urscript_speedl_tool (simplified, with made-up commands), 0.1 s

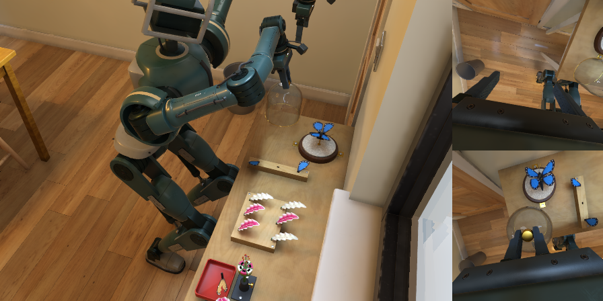R 207 877 1170, 29 95 -9, -32 0 -95, 23. L 286 836 1431, 0 100 0, -34 0 -94, 110. Base. Camera 1084, 0 72 70, 100 0 0

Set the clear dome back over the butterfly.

right: speedl(in_tool([0.126, 0.031, -0.156, 0.00, 0.00, 0.00]), a=5)
right: rq_move(255)
left: speedl(in_tool([0.000, 0.000, 0.000, 0.00, 0.00, 0.00]), a=5)
left: rq_move(0)
set_base([0.000, 0.000, 0.00])
